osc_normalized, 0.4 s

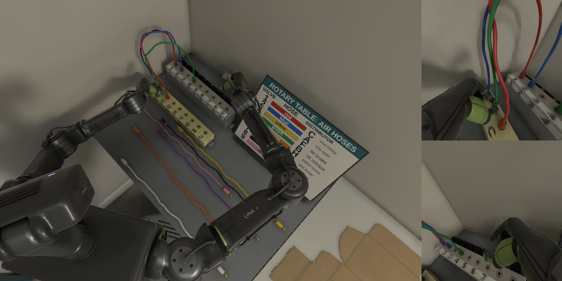R 683 -166 193, 30 68 -67, 92 -39 1, 13, tips 15 27 124, 15 67 125, 7 44 74, -10 40 66, -22 40 60. L 665 107 74, 49 -44 -75, -65 -76 2, 2, tips 15 -35 124, 16 -58 126, 7 -45 62, -10 -44 55, -22 -43 50. Base. Camera 54 -270 1034, 41 9 -91, 25 -97 1

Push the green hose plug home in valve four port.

[0.000, 0.000, 0.000, 0.000, 0.000, 0.000, 0.73, 0.000, 0.000, 0.000, 0.000, 0.000, 0.000, 0.000, 0.000, 0.000, 0.000, 0.000, 0.000, 0.000, 0.000, 0.000, 0.009, 0.009, -0.028, 0.000, 0.000, 0.000, 1.00, 0.000, 0.000, 0.000, 0.000, 0.000, 0.000, 0.000, 0.000, 0.000, 0.000, 0.000, 0.000, 0.000, 0.000, 0.000, 0.000, 0.000, 0.000]
